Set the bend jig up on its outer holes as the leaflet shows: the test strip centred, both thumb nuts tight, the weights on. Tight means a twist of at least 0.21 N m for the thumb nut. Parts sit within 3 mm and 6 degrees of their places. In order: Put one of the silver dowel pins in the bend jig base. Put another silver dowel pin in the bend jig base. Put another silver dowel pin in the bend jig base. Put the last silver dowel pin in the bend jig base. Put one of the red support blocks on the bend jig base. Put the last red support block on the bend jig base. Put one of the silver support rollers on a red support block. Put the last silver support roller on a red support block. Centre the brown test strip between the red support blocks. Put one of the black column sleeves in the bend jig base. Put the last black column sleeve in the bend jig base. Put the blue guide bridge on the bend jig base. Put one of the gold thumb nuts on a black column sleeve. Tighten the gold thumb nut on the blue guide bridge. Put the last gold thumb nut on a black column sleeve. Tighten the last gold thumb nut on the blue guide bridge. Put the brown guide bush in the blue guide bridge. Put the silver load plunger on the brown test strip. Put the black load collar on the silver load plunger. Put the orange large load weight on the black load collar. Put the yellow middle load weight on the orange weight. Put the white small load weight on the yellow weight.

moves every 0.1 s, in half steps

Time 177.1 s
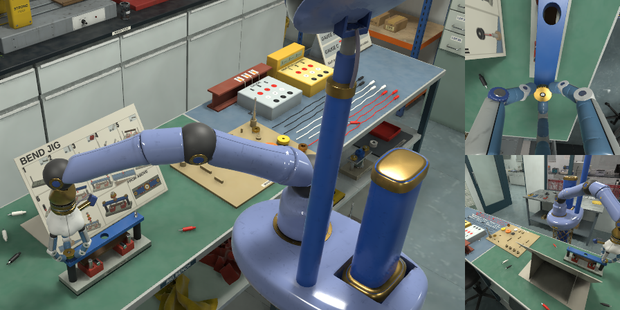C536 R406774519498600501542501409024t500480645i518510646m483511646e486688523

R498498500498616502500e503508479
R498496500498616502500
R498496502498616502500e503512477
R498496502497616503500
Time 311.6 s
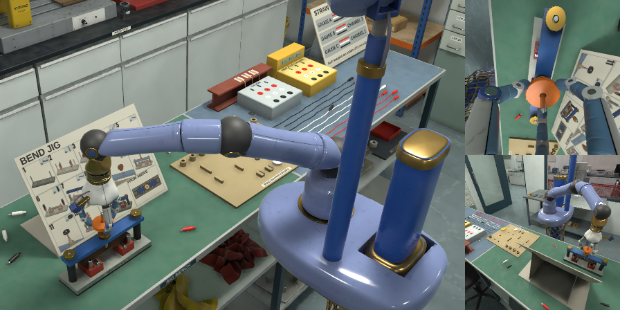C536 R425766540499600501451498587049t500468646i528516646m471516646e506692537

Rt500499500i501500500m499500500
Rt500499499i501501500m499501500
R500502500t500498499i502501500m499501500
Rt500498500i502501500m498501500
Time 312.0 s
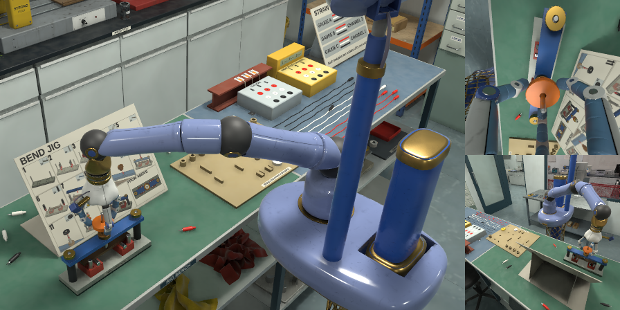C536 R425766540499600501451498587054t500466646i530517647m469517647e506692537

Rt500493500i506503500m495503500
Ri505503500
hold
Rm499501500
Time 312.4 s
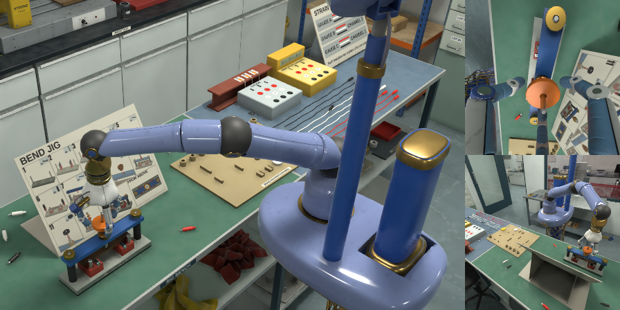C536 R425766540499600501451498587065t500459646i535520647m465520647e506692537

hold
hold
R500484500
R500458500
R508434508e511474504
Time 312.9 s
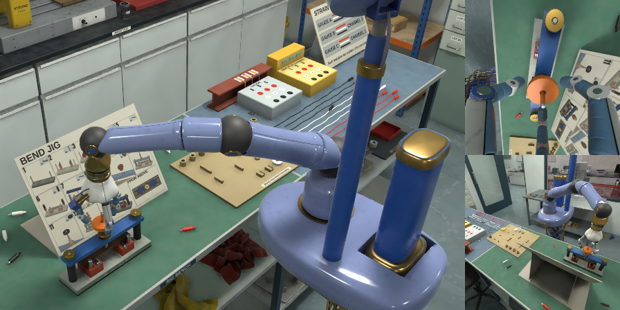C536 R425764540499600501451498587066t500459646i535520647m465520647e506690537

R520422524500504500500e521458503
R539442547500510500500e535442500
R562484574500514500500e545434498
R576514592500518498500e548436502
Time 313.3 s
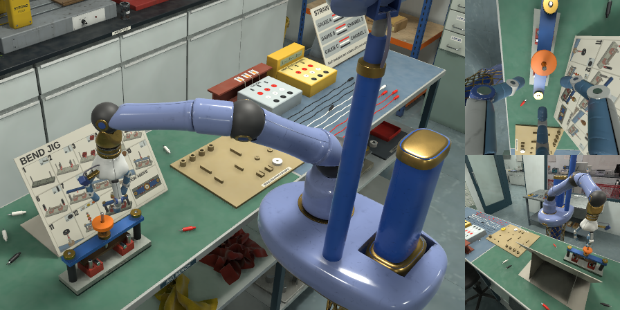C536 R430751547498600501455498589066t500459646i535520647m465520647e514679537

R581522597500522498500e543446507
R581524597500524498500e538454512
R581524595502524498500e530462516
R581522597502526500500e525466521
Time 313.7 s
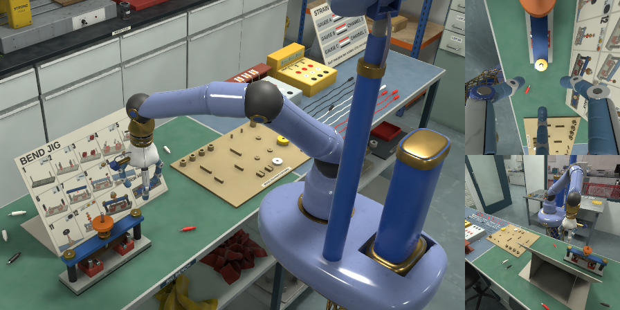C536 R449757569499600500471499596066t500459646i535520647m465520647e522668540

R581524597502528500500e520472524
R581524597500530498500e514478526
R579522595500532498500
R578522593502532498500
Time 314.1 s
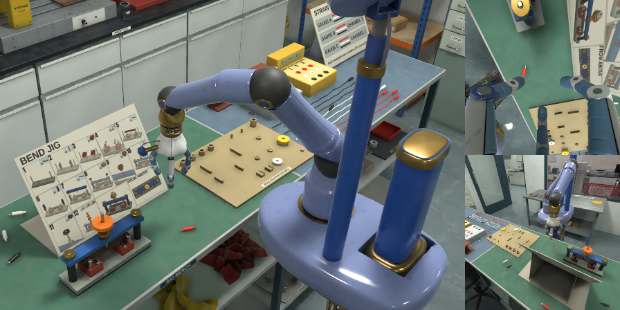C536 R465761587499600500490500600066t500459646i535520647m465520647e526662546

R579522595502532500500
R579524595500532500500
R579524595500534498500e488498540
R579522595502534498500e482504539
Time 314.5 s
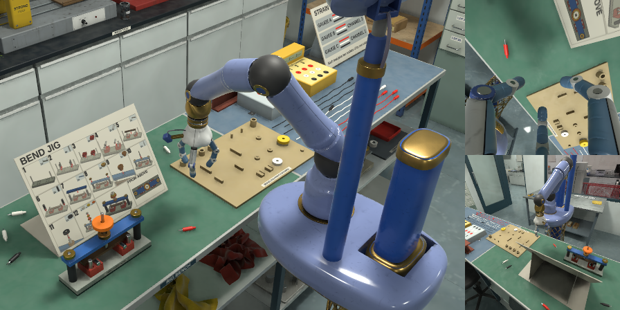C536 R483767610499600500518500598066t500459646i535520647m465520647e525660555

R578522593502534500500e481506545
R580522593500534500500e479508554
R580522593500534498500
R578522593502534498500
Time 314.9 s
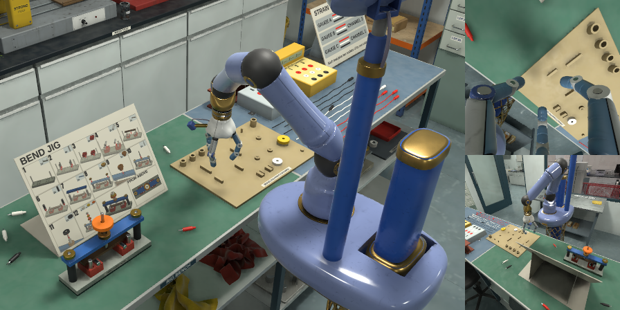C536 R501772631499600500542501591066t500459646i535520647m465520647e521662567

R578522593502532500500
R579522595502532500500
R579522595502532500500e483532580
R576522594502530500500e486536583
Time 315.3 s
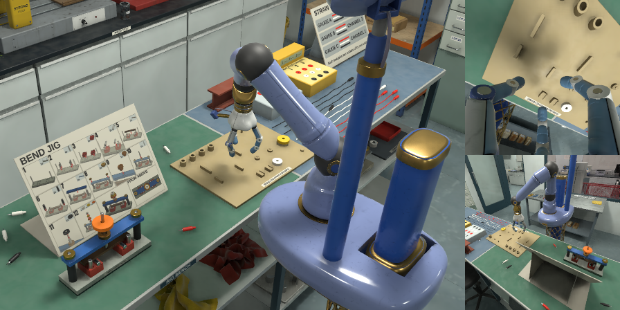C536 R515776649499600500560500580066t500459646i535520647m465520647e517667585

R578522593500528500500e495536589
R580522593500528500500e502540592
R579522595502526500500
R576522594502524500500
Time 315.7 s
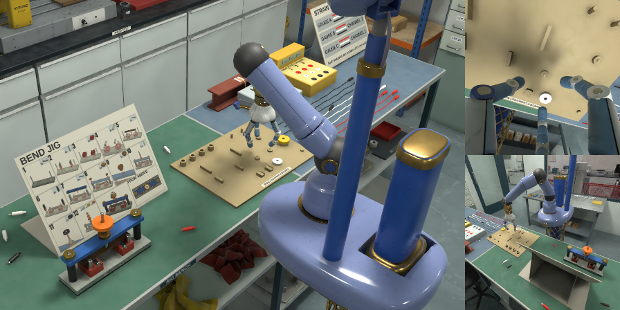C536 R532782669499600499576501565066t500459646i535520647m465520647e518675605

R578522593502522500500
R576520592502520500500
R573520588502518500500e534552578
R557524569502512500500
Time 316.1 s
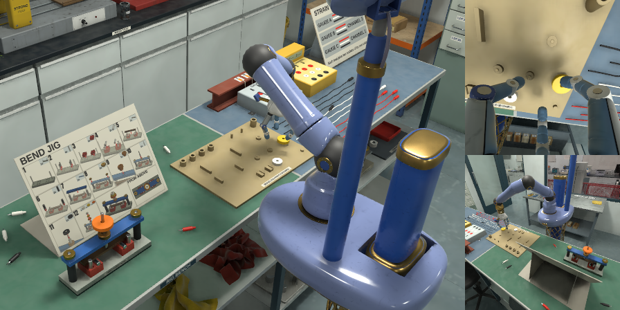C536 R551787691500600499586501550066t500459646i535520647m465520647e525686624

R535530545502508500500
R515526521
R506512507
R500502502
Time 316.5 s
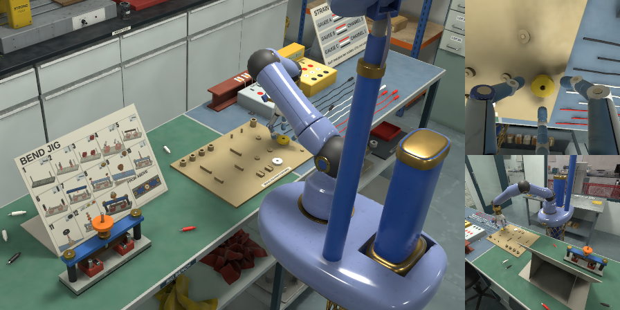C536 R556792697500600499588501547066t500459646i535520647m465520647e528692630

hold
hold
hold
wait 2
R502518498502500500500t500504500i496498500m504498500
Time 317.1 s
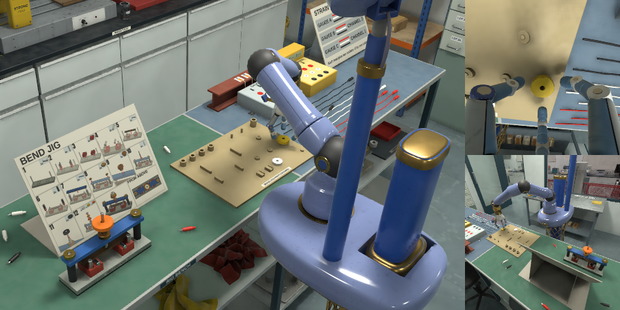C536 R556792697500600500588500547066t500459646i535520647m465520647e528692630

R502536498
R502528500t500504500i496498500m504498500
Rt500504500i496497500m504497500
Rt500504500i496497500m504497500
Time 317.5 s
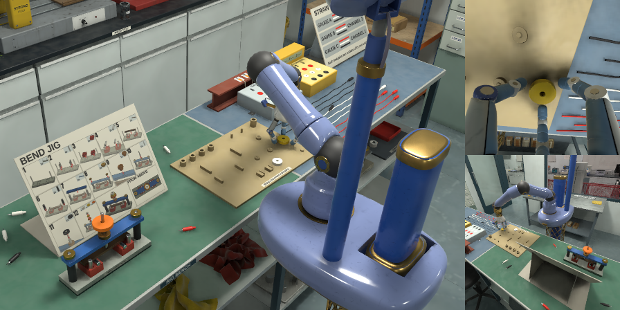C536 R556797697500600500588500547056t500464646i531518647m469518647e528694631

Rt500504500i496497500m504497500
Rt500504500i496498500m505498500
Rt500504500i496498500m505498500
Rt500504500i496498500m505498500
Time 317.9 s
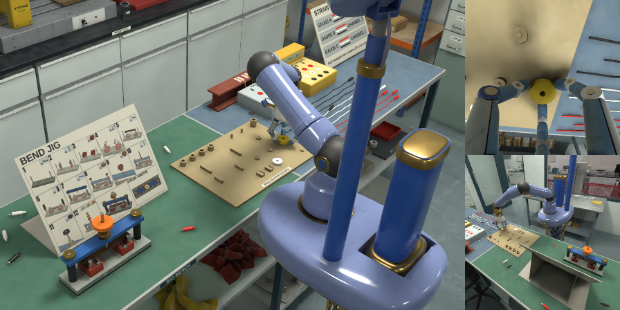C536 R556797697500600500588500547047t500468646i527515647m473515647e528694631

Rt500504500i496498500m504497500
Rt500504501i499500500m500500499
Rt500501500i497498499m504498499
R498496498t500506498i490494496m511494496
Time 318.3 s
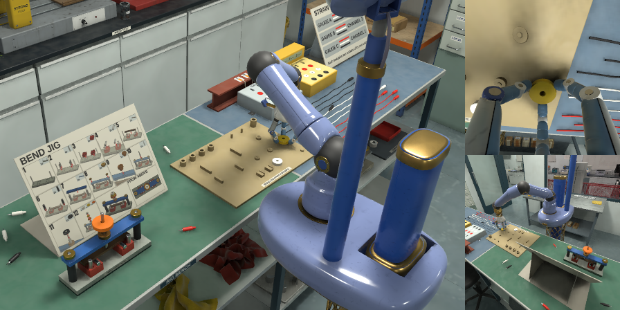C536 R556797697500600500588500547042t500471647i525515647m475515647e528694631

R495474495t500511495i484491493m517490493
R486452485500498500500t500513495i482490492m518490492
R463450453500492500500t500512495e472456449
R438462424500486500500i483491493
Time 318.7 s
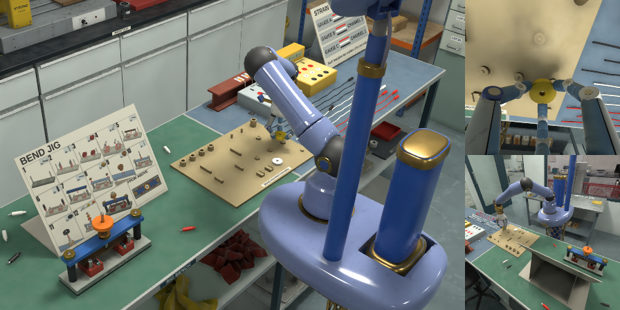C536 R550789690500600501586500551039t500472646i524514646m477514646e525687625

R424470408500482498500
R421474405498478498500
R419476403498476500500e473454406
R419476403498474500500e479458404
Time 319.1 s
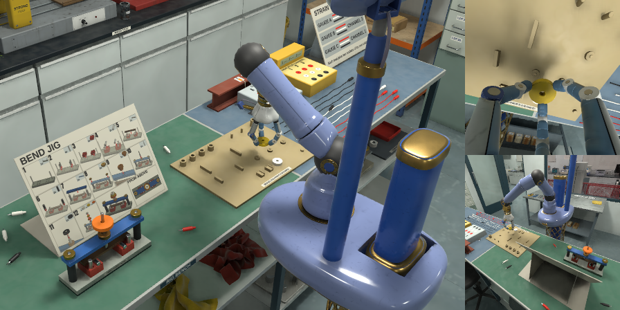C536 R536784673500600501578499562039t500472646i524514646m476514646e518676606

R418474401498472498500e487460405
R419476403498472498500e495462407
R419476403498470500500e502466409
R419474403498468500500e509470412
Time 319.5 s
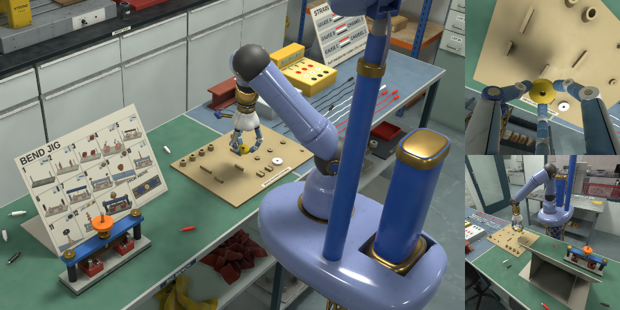C536 R518778652500600502563499577039t500472646i524514646m476514646e517667585

R421474403498468500500e514474417
R421476405498468500500
R419476405498466498500
R419476405498466498500
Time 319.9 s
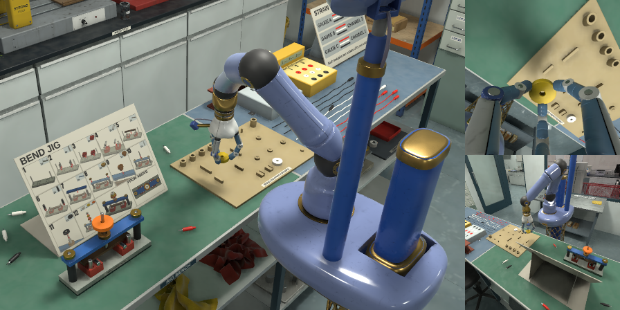C536 R499772629501600501539499592039t500472646i524514646m476514646e520662567

R419476405498466500500
R419474405498466500500e518494445
R421474405498466500500e515500447
R419474405498466500500e512502454
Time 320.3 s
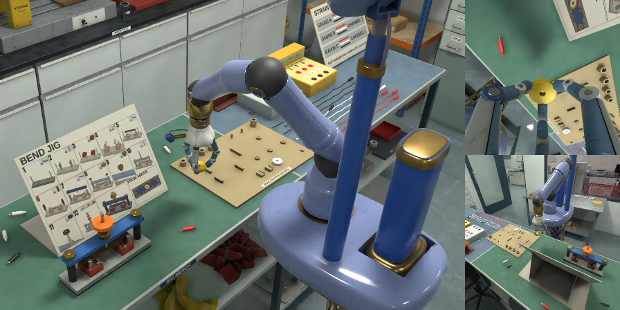C536 R481767608501600501515499599039t500472646i524514646m476514646e524661554

R420474407498466500500e507504459
R419476405498466500500e502508463
R419476405498468500500e499512467
R419474405498468502500e495516470
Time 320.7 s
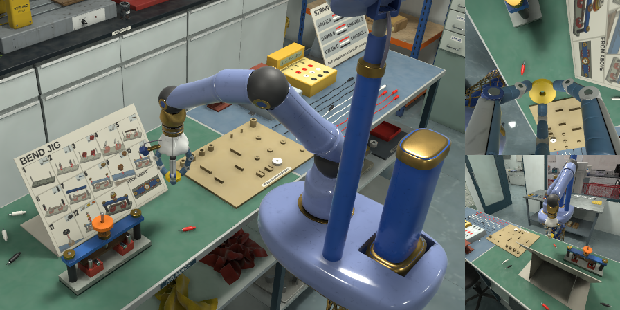C536 R464762587501600501490499600039t500472646i524514646m476514646e525663546

R419474405500470502500
R419474405500470500500
R419476405498472500500
R419476405498474500500
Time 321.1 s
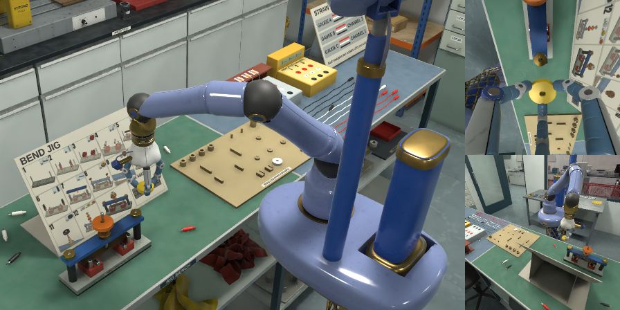C536 R447756567501600501469499595039t500472646i524514646m476514646e521669540

R421474405498476502500
R419474405498478502500e460552488
R423476411498480500500e454564494
R428482418498484500500
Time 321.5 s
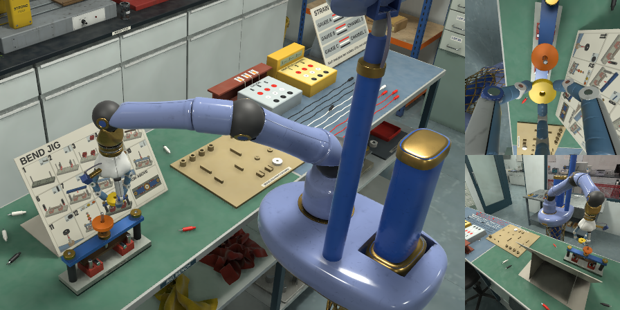C536 R432752549501600501456499590039t500472646i524514646m476514646e512680538

R448500442498490502500
R470514466498494502500
R486512485
R495504497
